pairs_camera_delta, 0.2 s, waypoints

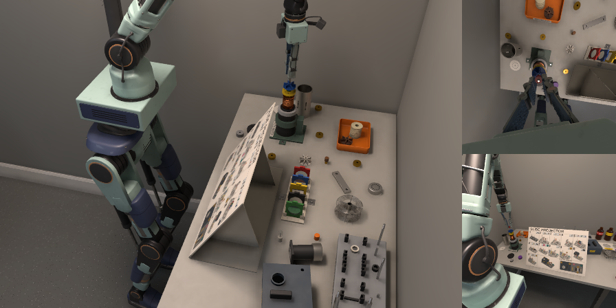R 195 -273 1583, 1 74 67, 18 66 -73, 16. Base. Camera 1109, 0 -75 -66

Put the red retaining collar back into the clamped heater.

position x=-1 y=+2 z=+3 rotation rx=+0.0 ry=-0.1 rz=+0.1 grip=-16 | base forward=+0 left=+0 turn_left=+0.0
